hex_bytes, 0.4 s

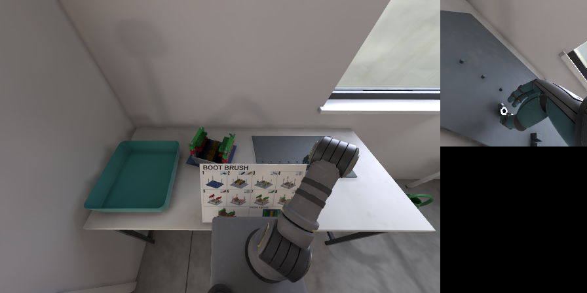R 487 711 453, 0 100 0, 24 0 97, 26, tips 13 20 104, 20 59 105, 5 59 105. Base. Head 0 50. Camera 749, 0 77 64, 100 0 0

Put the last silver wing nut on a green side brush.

80A7FD89A8028047EDAA9800800800800800800800800800800800800800800
